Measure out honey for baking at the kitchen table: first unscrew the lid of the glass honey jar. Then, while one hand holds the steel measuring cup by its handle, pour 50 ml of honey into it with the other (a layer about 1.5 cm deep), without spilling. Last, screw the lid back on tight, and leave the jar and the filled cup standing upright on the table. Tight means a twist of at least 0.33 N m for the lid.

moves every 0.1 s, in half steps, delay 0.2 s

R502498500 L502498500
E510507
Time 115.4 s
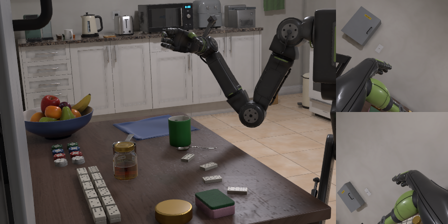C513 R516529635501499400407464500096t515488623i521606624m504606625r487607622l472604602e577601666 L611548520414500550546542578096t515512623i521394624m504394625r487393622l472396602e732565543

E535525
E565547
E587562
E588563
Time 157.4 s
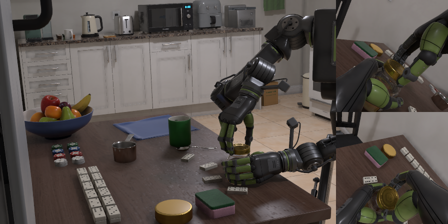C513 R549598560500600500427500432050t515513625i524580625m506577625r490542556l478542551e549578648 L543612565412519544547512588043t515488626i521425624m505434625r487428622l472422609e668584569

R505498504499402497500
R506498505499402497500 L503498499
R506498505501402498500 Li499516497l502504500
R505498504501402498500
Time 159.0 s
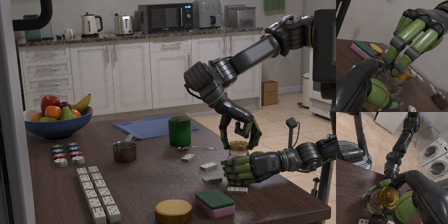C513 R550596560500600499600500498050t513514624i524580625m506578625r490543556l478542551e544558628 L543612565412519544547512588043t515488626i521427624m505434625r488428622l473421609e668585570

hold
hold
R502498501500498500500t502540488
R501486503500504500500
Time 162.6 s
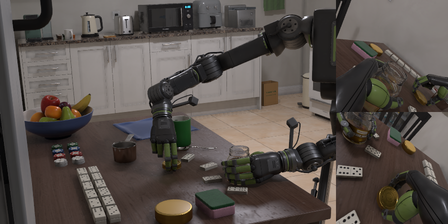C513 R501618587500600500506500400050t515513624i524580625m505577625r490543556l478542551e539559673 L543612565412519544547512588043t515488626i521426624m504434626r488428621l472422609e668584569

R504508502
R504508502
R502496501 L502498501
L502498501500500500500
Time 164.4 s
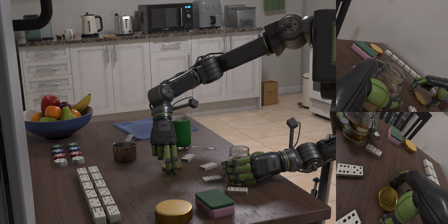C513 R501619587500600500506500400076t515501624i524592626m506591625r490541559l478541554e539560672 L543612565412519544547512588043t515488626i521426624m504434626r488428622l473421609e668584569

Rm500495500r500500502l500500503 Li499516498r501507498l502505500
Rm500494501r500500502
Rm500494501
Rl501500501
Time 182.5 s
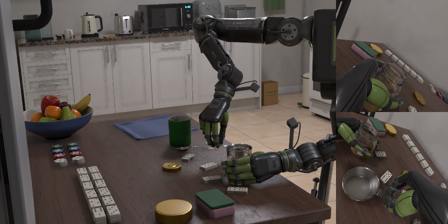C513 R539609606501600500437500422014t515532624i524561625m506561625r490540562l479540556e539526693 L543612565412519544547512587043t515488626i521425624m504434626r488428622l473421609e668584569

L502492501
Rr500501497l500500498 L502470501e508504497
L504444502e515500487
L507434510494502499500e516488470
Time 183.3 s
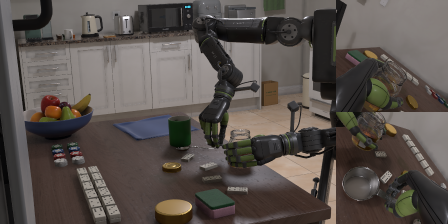C513 R539609606501600500437500422014t515532624i523561625m507561625r490541557l478541552e539526693 L545599567413523545549517586043t515488626i521425624m504434626r488428622l472421609e672582563

L526488549467510490500
L524490546465510491500t499467496i499518497m500508497r501506499l503506501
L518492539465506491500
L510492533467504492500
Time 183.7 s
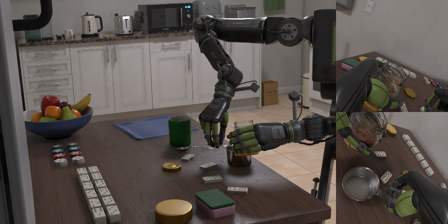C513 R539609606501600500437500422014t515532624i523561625m507561625r490543556l478541551e539526693 L550597577418538543555532577043t515488626i521425624m504434626r488428622l472421609e674573554

L503492528467502492500i499517497l503504500
L501494522464502493500e476476500
L500494520464500493500e481488504
L500494520465500491500e481494509
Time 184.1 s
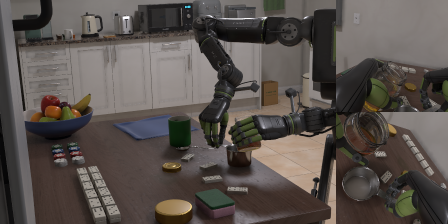C513 R539609606501600500437500422014t515532624i523561625m507561625r490543556l478541551e539526693 L551596583421552533559547566043t514488626i520426624m504434626r488428622l473421609e670565550

L499494522465500491500e482496512
L498494519466500493500e484500512
Rm499494497 L500494511469502495500t500467496i500516498l501504500e488502508
L502494501472500494500e494500504
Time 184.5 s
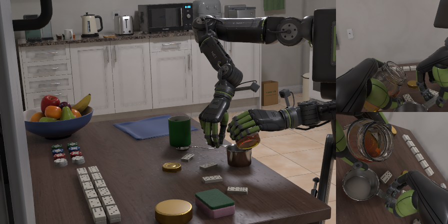C513 R539609606501600500437500422014t515532624i523561625m507561625r490543556l478541551e539526693 L551596586425563518562560551043t514488626i520426624m504434626r488428622l473421609e667564552

L503492497472500494500e496502505
L504494500474500495500e497508507
Rm500499500 L504496500478500495500e499512508
Rt500502500 L504496502482500496500t504462491i500525494m501516494r500507498l500503500e499512508
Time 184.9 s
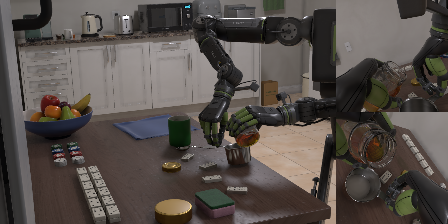C513 R539609606501600500437500422002t516540622i523558625m506556623r490543556l478541551e539526693 L551596586427568504564567537043t514488626i521425624m504434626r488428622l473421609e666565553

Ri500499500 L502494501484500497500e499508508
Rt500502500m500499501 L504494502487500499500t504462489i499527493m501518493
Ri500498499 L504496502494500499500t503461488i498529493m500521493l500503500
R504498502t500502499m500498500
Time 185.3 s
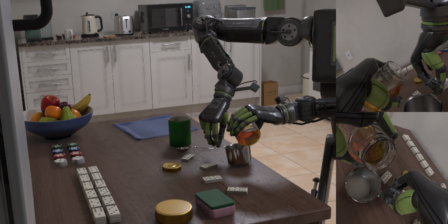C513 R539609606501600500437500422000t516542622i523557624m506556623r490543556l478541551e539526693 L551596586429570494566569528036t516484624i522429623m505437625r488429621l472422609e666567554

Ri500498500 Li499527493m501520493r500505499l500503500
Lt503460489i500528492m502519493r500504499l500503500
Rt500501500 Lt503458488m502520492r500504499l500503500
Rm500499500
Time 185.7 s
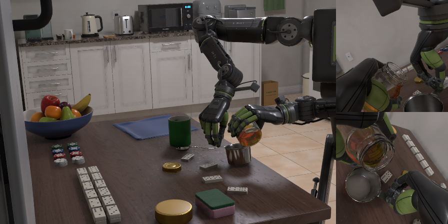C513 R539609606501600500437500422000t516544622i523555624m506554624r490543556l478541551e539526693 L551596586429570493566570527035t516486623i520432624m505441626r488432621l472425609e666567555

Li500527492r500504499l500503500
Rt500502500
Ri500498500m500499500
Ri500498499
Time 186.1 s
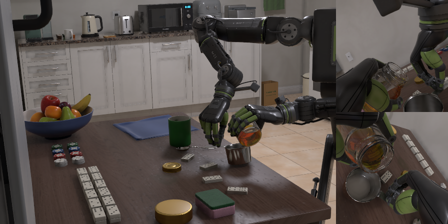C513 R539609607501600500437500422000t516543622i523555624m506554624r490543556l478541551e539526693 L551596586429570493566570527035t517487623i524434624m509441627r488433621l473426609e666567555

Rt500503499m500498499 L502496501503500499500
Rt500499500i501500500m501500500l500501500 L502496501513500501500e509524509
Rt499496502i501501501m501500501r500498506l501498505 L504496502518500504500
Rt499499502i501498501m501498501r500497510l501498509
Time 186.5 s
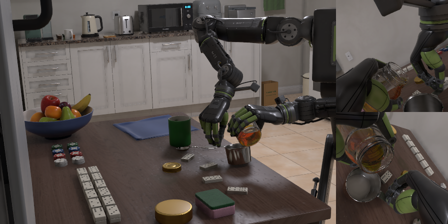C513 R539609607501600500437500422000t516544622i523554624m506553624r490543556l478542551e539526693 L550596586429570496566569530035t517487623i525434624m510441627r488433621l473426609e667569555

Ri500497501m500497501l501498508
Ri500496500
Rt501504498i499498499m499498499
Rt501509497i499496498m499495498r500500497l500500498
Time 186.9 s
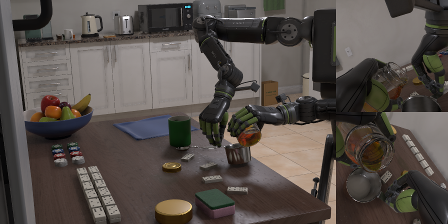C513 R539609607501600500437500422000t515541625i524553626m507552625r490540565l479539559e539526693 L551596586428569499565568533035t517487623i525434624m510441627r488433621l473426609e668572556

Rt501510496
Rm500495498l501500497
Rt501509497r500500497l501501497
L502494501502500501500
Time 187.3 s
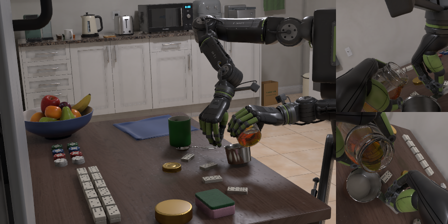C513 R539609607501600500437500422000t515543624i524551625m506551625r490540563l479539557e539526693 L551596586428569499565568533035t517487623i525434624m510441627r488433621l473426609e668572556

Rr500500497l500500498 L502496501508500501500e503512508
Rr500501497l500500498 L502498501513500501500e508522512
Rl500500498 L503498499514500502500
Rr500501497l500501498 L503496499514500502500
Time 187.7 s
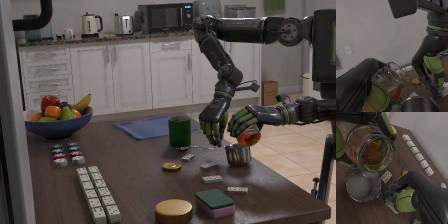C513 R539609607501600500437500422000t515544624i524552625m506551625r490540560l479540555e539526693 L551596586427569502565567536035t517487623i525434624m510441627r488433621l473426609e669573556

Rl500501498 L500496500514498502500
Rr500501498 L500498500512500503500
Rl500501499 L502498501508500501500
Rr500501499l500501499
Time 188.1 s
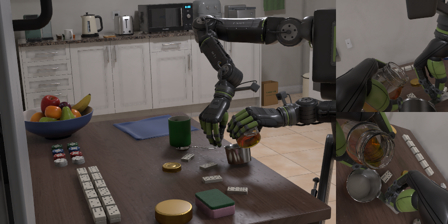C513 R539609607501600500437500422000t515544624i524552625m506551625r490541557l478541552e539526693 L550597586426567509563564544035t516487623i525434624m510441627r488433621l473426609e670576558

Rr499501499
hold
hold
hold
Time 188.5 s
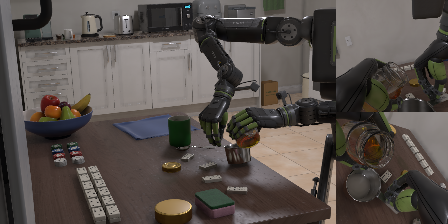C513 R539609607501600500437500422000t515544624i524552625m506551625r490542556l478542551e539526693 L550597586426566511563563545035t516487623i525434624m510441627r488433621l473426609e671577558

hold
hold
hold
hold
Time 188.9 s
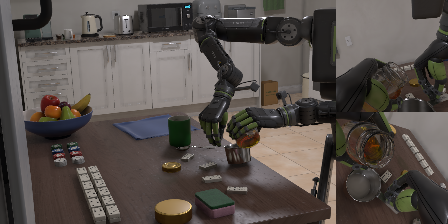C513 R539609607501600500437500422000t515544624i524552625m506551625r489543556l478542551e539526693 L550597586426566511563563545035t516487623i525434624m510441627r488433621l473426609e671577558

hold
hold
hold
hold
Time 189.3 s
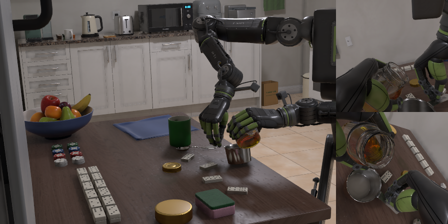C513 R539609607501600500437500422000t515544624i524552625m506551625r489543556l478542551e539526693 L550597586426566511563563545035t516487623i525434624m510441627r488433621l473426609e671577558

hold
hold
hold
hold
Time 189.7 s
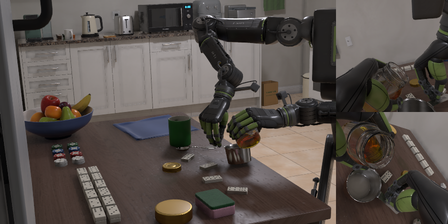C513 R539609607501600500437500422000t515544624i524552625m506551625r489543556l478542551e539526693 L550597586426566511563563545035t516487623i525434624m510441627r488433621l473426609e671577558

hold
hold
hold
hold
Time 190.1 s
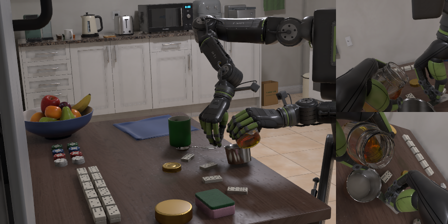C513 R539609607501600500437500422000t515544624i524552625m506551625r489543556l478542551e539526693 L550597586426566511563563545035t516487623i525434624m510441627r488433621l473426609e671577558

hold
hold
hold
R502494501
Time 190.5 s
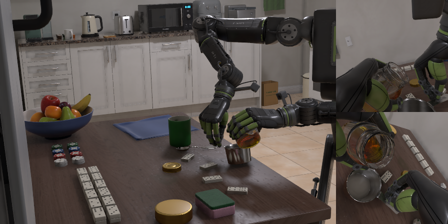C513 R539609607501600500437500422000t515544624i524552625m506551625r489543556l478542551e539526693 L550597586426566511563563545035t516487623i525434624m510441627r488433621l473426609e671577558

R502492501t500503499i499500500m500500499r500500502l500499501
R503490499t500491501i500509501m500510500r500499504l501499502
R504490500t500483500i501513500m500516500r501498508l501498507
Rt500483500i500513500m500515500r500499505l501498505
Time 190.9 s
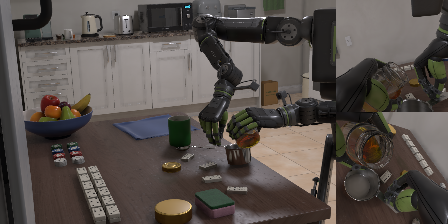C513 R539608607501600500437500422000t515543624i524552625m507552625r490542557l478541551e539526693 L550597586426566511563563545035t516487623i525434624m510441627r488433621l473426609e671577558

R502496501t500488500i500510500l500499503
R502500501m500504500r500500502l500500502
R502504501
R504506502r500500502
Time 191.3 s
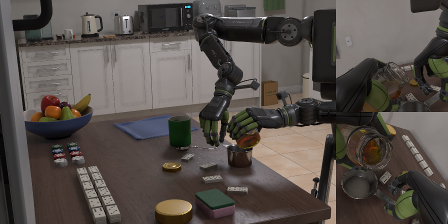C513 R539607606501600500437500422026t515527624i524567625m507567625r490541563l478539557e539525693 L550597586426566511563563545035t516487623i525434624m510441627r488433621l473426609e671577558

R502506501r500500502l500500501
hold
Rr500499501
Rl501500501
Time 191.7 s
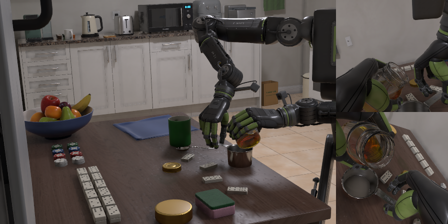C513 R539609607501600500437500422028t515525624i524568625m507568625r490541565l478540559e539526693 L550597586426566511563563545035t516487623i525434624m510441627r488433621l473426609e671577558

hold
R504498500t500505500i500495500m500495500
R507498499500506500500
R509496500500512500500i500494500m500495500
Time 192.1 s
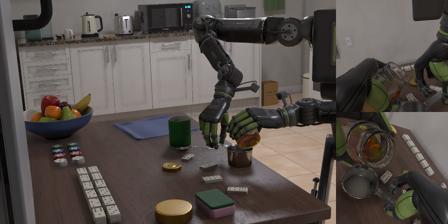C513 R539609607501600500437500422028t515525624i524568625m507568625r490540566l479540559e539526693 L550597586426566511563563545035t516487623i525434624m510441627r488433621l473426609e671577558

R509496500500510500500t500504500i500494500m500495500
Rt500504500i500494500m500495500
Rt500501500i500494500m500495500
Ri500499499m500500499
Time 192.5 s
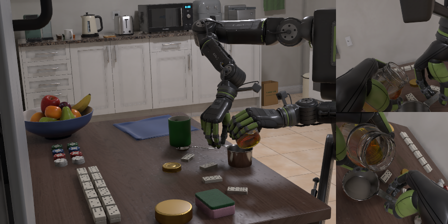C513 R541609606501600500433501426017t515530624i524561626m507562625r490540566l479540559e539529693 L550597586426566511563563545035t516487623i525434624m510441627r488433621l473426609e671577558

Rt500502499r500500499l500500499
hold
Rr500501498
hold
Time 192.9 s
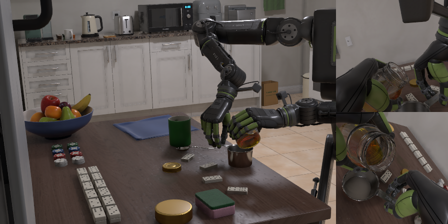C513 R541609606501600500433501426017t515530625i524561625m507562625r490540566l479540559e539529693 L550597586426566511563563545035t516487623i525434624m510441627r488433621l473426609e671577558

hold
hold
hold
hold
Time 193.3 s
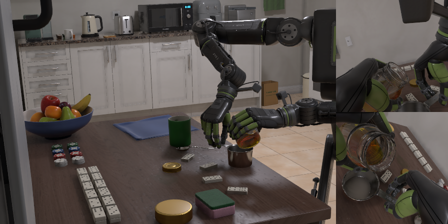C513 R541609606501600500433501426017t515530624i524561625m507562625r490541564l479540559e539529693 L550597586426566511563563545035t516487623i525434624m510441627r488433621l473426609e671577558

hold
Rt500505499i499497500m500498500r500500499l500500498
Rt500506499r500500497
Ri499497499l500500498
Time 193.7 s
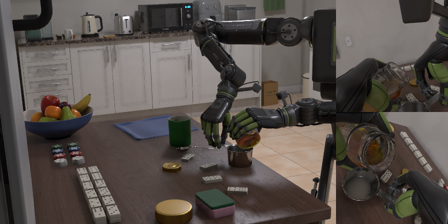C513 R541609606501600500433501426016t515530624i524561625m507562625r490541564l479540558e539529693 L550597586426566511563563545035t516487623i525434624m510441627r488433621l473426609e671577558

Rt501506499i499496499m499497499r500500497l500501498
Rr500501498l501501498
Rr500501498l500501498
Rm500497499 L502496501498500499500
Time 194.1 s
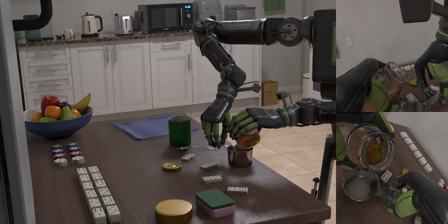C513 R541609606501600500433501426015t515531624i524561626m506562625r490541561l478540556e539529693 L550597586426566511563563545035t516487623i525434624m510441627r488433621l473426609e671577558

L501496492490500498500
L500496485480500496500e494490495
L501496487476500496500e492488494
L503494497476500496500e489486495
